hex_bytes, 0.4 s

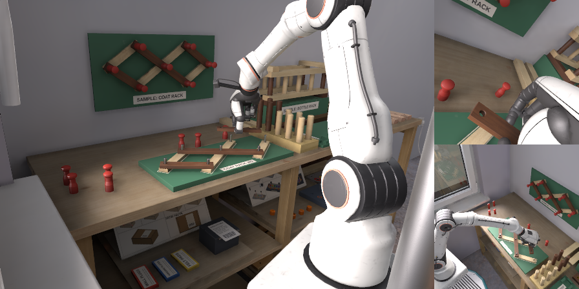R 87 370 1184, 0 100 1, -5 -1 100, 11, tips 24 43 153, 26 89 156, 9 64 89, -14 60 80, -31 59 72. Base. Camera 444, 1 34 94, 100 -3 0

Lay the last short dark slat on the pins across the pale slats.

63E8F7896800800800FFF800800800800800800800800800800800800800800800800800800
